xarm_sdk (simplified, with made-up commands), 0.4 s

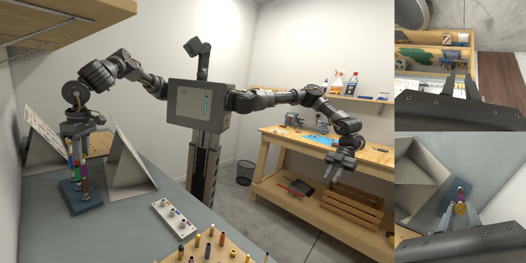R 674 -129 1063, 0 0 -100, 91 42 0, 29. L 94 701 975, 59 -32 -74, 54 84 7, 22. Base. Camera 1010 447 1341, -87 -40 -28, -44 89 9
right.set_servo_cartesian([673.6, -129.1, 1063.3, 180.0, 0.1, 114.6])
right.set_gripper_position(224)
left.set_servo_cartesian([94.2, 701.5, 974.6, 174.8, 41.8, 143.7])
left.set_gripper_position(173)
base.move(0.0, 0.0, 0.0)

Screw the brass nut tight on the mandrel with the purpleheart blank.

right.set_servo_cartesian([673.5, -129.0, 1063.1, 179.8, 0.2, 67.8])
right.set_gripper_position(127)
left.set_servo_cartesian([94.3, 701.6, 974.6, 174.8, 41.8, 143.7])
